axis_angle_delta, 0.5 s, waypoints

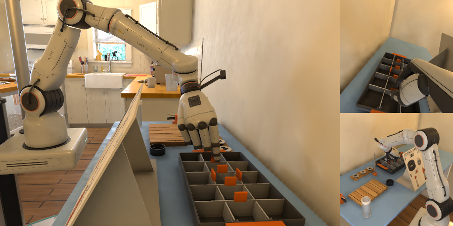R 628 -359 71, 30 -8 -95, -28 -96 -1, 0, tips 22 51 176, 23 79 178, 9 64 89, -14 61 80, -31 59 73. Camera 372 -891 332, 21 95 -24, 98 -21 2

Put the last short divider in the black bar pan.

position: -2.7 1.6 9.0; gripper: 2.5; thumb: 0.0 -1.7 0.0; index: -0.1 1.9 0.0; middle: -0.1 -0.1 1.3; ring: 0.0 -0.3 1.2; little: 0.1 -0.3 0.8
